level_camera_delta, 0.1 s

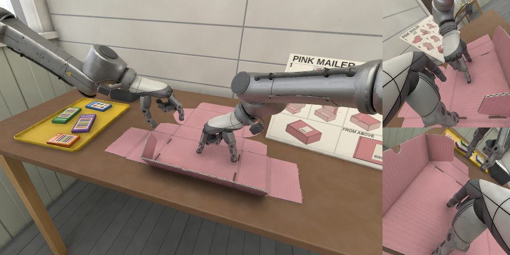R 83 395 493, -1 100 1, -92 -1 40, 65, tips 9 -7 134, 16 101 137, 7 48 69, -11 46 61. L -63 312 545, 29 96 1, -95 29 -9, 46, tips 12 -9 133, 16 -94 135, 7 -47 80, -11 -43 71. Base. Camera 411, 2 52 85, 100 -3 0

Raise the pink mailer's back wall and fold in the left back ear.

R502512497499500501484t501519503i501489502m500501500r500500500 L482516544500486504499t500500500m500500500r500500500 B500500500
